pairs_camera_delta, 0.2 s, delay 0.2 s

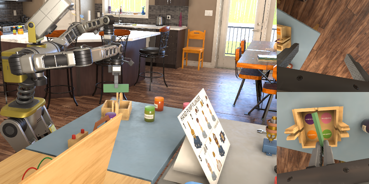R -125 -36 1727, -3 96 28, 10 28 -95, 5. L -192 -256 2003, -2 96 28, 10 -28 95, 110. Base. Camera 629, 2 -96 -28

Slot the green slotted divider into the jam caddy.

R: position x=+3 y=+42 z=+30 rotation rx=+0.0 ry=+9.5 rz=+2.4 grip=-5 | L: position x=+0 y=+0 z=+0 | base forward=+0 left=+0 turn_left=+0.0
